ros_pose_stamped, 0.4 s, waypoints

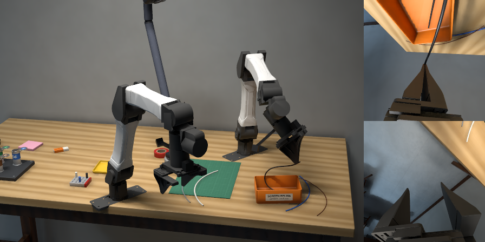R 366 -278 156, 1 0 -100, 0 100 0, 75. L 443 177 136, 64 25 -73, -36 93 0, 2. Camera 1642 -1156 952, -76 55 -35, 59 81 -3
right_pose: {position: {x: 0.3658, y: -0.2785, z: 0.1559}, orientation: {x: 0.000, y: 1.000, z: 0.001, w: 0.005}}
right_gripper: {position: 0.0750}
left_pose: {position: {x: 0.4429, y: 0.1766, z: 0.1357}, orientation: {x: -0.172, y: 0.913, z: 0.066, w: 0.363}}
left_gripper: {position: 0.0019}

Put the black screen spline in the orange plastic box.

right_pose: {position: {x: 0.3657, y: -0.2785, z: 0.1559}, orientation: {x: 0.000, y: 1.000, z: 0.001, w: 0.005}}
left_pose: {position: {x: 0.4501, y: 0.1491, z: 0.0721}, orientation: {x: -0.227, y: 0.937, z: 0.061, w: 0.258}}
left_gripper: {position: 0.0000}
